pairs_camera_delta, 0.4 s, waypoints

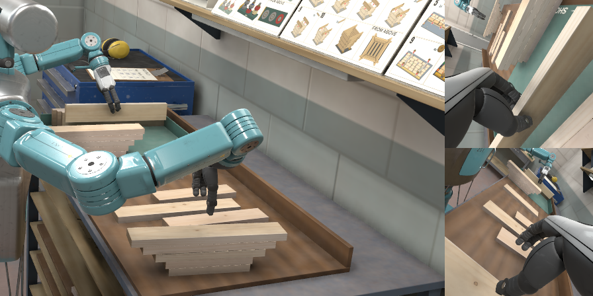R -38 108 1445, -13 92 37, -31 -39 87, 68, tips 15 5 125, 21 88 126, 4 88 126. L -360 -132 2251, 23 88 42, -42 -30 86, 12, tips 15 -32 124, 21 -59 125, 4 -59 125. Base. Camera 696, 10 -95 -31

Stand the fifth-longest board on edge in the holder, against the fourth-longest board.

R: position x=+11 y=+22 z=-38 rotation rx=-4.0 ry=+1.7 rz=-1.8 grip=-1 thumb thumb_x=+0 thumb_y=+0 thumb_z=+0 middle middle_x=+0 middle_y=+0 middle_z=+0 | L: position x=-3 y=+14 z=+9 rotation rx=+0.8 ry=-0.3 rz=+0.5 grip=-12 thumb thumb_x=+1 thumb_y=-17 thumb_z=-5 index index_x=-1 index_y=+10 index_z=-4 middle middle_x=+0 middle_y=+5 middle_z=-2 | base forward=+0 left=+0 turn_left=+0.0
